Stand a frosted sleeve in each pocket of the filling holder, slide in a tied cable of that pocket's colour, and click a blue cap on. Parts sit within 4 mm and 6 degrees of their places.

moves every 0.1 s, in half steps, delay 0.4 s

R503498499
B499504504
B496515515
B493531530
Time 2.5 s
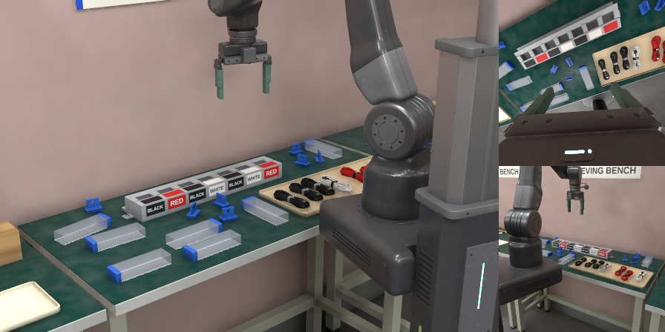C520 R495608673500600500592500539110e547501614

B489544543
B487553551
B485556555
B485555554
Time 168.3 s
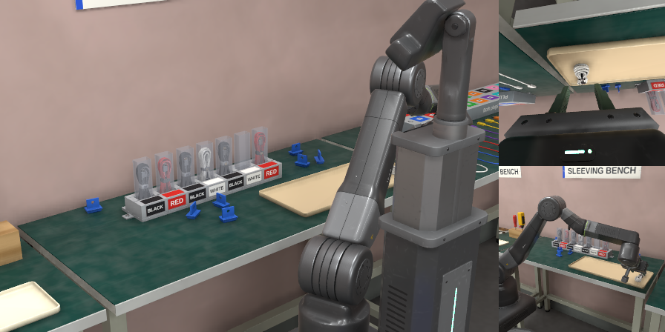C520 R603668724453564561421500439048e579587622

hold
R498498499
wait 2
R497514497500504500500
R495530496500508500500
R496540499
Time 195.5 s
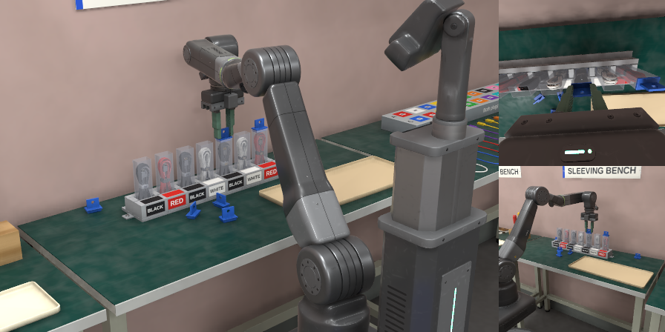C520 R481645703501600500576499565031e510580615

R498488499
R501484498
R501486498
hold
hold
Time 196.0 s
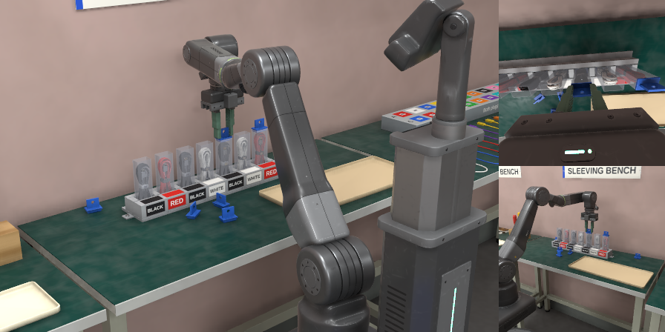C520 R481644703501600500576500565031e510580615

hold
R501506498
R501512498502500501515
hold
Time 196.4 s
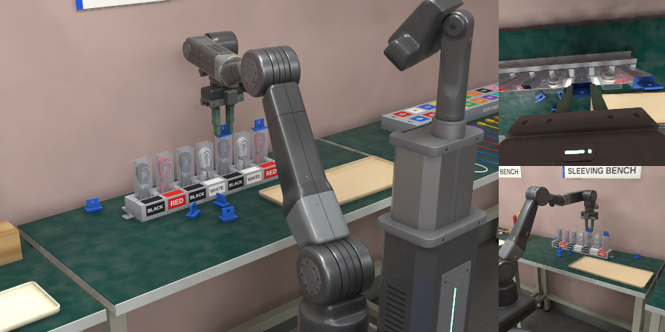C520 R481642703501600500576500565031e510580615

R499500497
R499498497500500500500
hold
hold
hold
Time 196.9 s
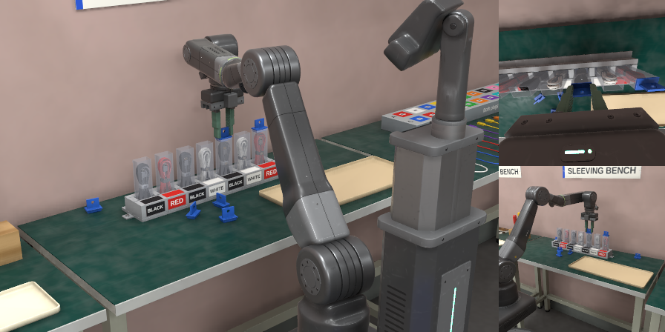C520 R481644703501600500576499565031e510580615

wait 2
R501478498
R502456501502500501503
R508444507506500506500
R516448520511500510500
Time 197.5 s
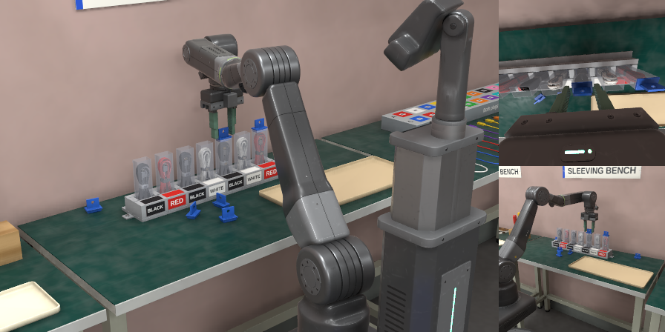C520 R481644703501600500576500565046e510580615

R534466543514500515500
R551486568514502520500
R566506586516502522500
R574520594518502521500
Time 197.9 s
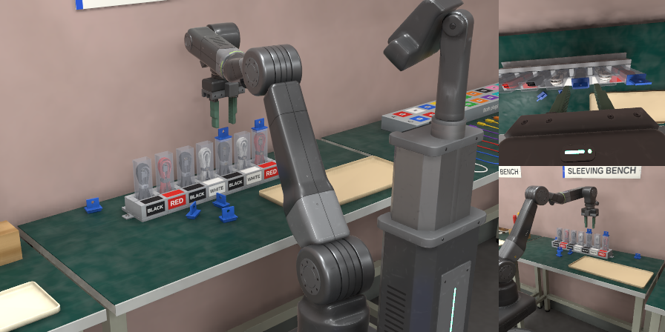C520 R483634705496600505576500565049e512578614

R579530598521502520500
R579536598521502520500
R577540596521504518500
R576544595522504516500
